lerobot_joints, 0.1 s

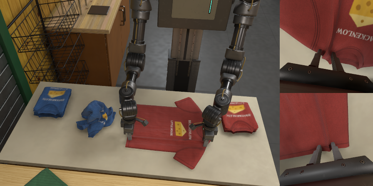R joints 19 3 3 67 -22 -86 -73, 524 -276 15, 0 0 -100, 100 1 0, 32. L joints 22 -4 -15 62 -21 -84 -53, 520 118 14, 0 0 -100, -100 -1 0, 32. Torso joints 938. Base. Camera 1431 -111 1205, -72 -9 -69, -12 99 0
{"right_j1.pos": 19.1, "right_j2.pos": 2.9, "right_j3.pos": 3.3, "right_j4.pos": 66.5, "right_j5.pos": -21.6, "right_j6.pos": -85.6, "right_j7.pos": -73.1, "right_grip.pos": 29, "left_j1.pos": 22.2, "left_j2.pos": -4.2, "left_j3.pos": -15.4, "left_j4.pos": 61.5, "left_j5.pos": -20.8, "left_j6.pos": -83.6, "left_j7.pos": -52.9, "left_grip.pos": 29, "t1.pos": 937.8, "forward.pos": 0.0, "left.pos": 0.0, "turn_left.pos": 0.0}

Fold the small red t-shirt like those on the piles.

{"right_j1.pos": 19.2, "right_j2.pos": 3.0, "right_j3.pos": 3.0, "right_j4.pos": 66.0, "right_j5.pos": -21.4, "right_j6.pos": -85.1, "right_j7.pos": -73.1, "right_grip.pos": 25, "left_j1.pos": 22.0, "left_j2.pos": -3.9, "left_j3.pos": -16.0, "left_j4.pos": 61.5, "left_j5.pos": -20.5, "left_j6.pos": -82.8, "left_j7.pos": -52.7, "left_grip.pos": 24, "t1.pos": 937.4, "forward.pos": 0.0, "left.pos": 0.0, "turn_left.pos": 0.0}
